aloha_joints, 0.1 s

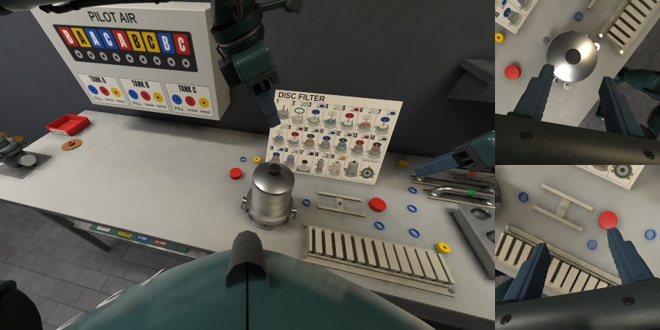R joints 74 101 -65 123 -82 71 -2, 377 -401 272, 39 17 -91, 42 -91 1, 60. L joints 120 22 -95 98 -61 69 -3, 416 -40 380, 8 -38 -92, -98 -20 0, 48. Torso joints 491. Base. Head 0 47. Camera 109 0 559, 68 0 -73, 0 -100 0
[2.090, 0.376, -1.664, 1.711, -1.062, 1.209, -0.054, 0.44, 1.289, 1.757, -1.132, 2.146, -1.438, 1.239, -0.026, 0.55, 0.491, 0.000, 0.000, 0.000, 0.000, 0.818]

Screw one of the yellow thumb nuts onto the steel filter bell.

[2.090, 0.376, -1.665, 1.709, -1.062, 1.210, -0.056, 0.44, 1.289, 1.755, -1.131, 2.146, -1.440, 1.239, -0.025, 0.55, 0.491, -0.008, -0.030, 0.102, -0.001, 0.817]
